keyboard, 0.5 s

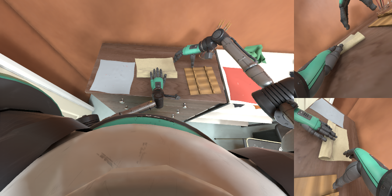R 236 506 455, 2 100 -1, -91 2 41, 96, tips 15 -12 123, 21 106 124, 4 106 126, -13 107 122, -28 104 102. L 80 603 353, 4 91 41, 0 41 -91, 30, tips 55 -104 74, 27 -143 98, 4 -154 102, -17 -144 99, -40 -122 85. Base. Head 9 66. Camera 720, 0 92 38, 100 0 0

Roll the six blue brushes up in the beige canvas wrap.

L> a1 w8 index 0 -1 -2 ring -1 0 -1 little 0 0 1
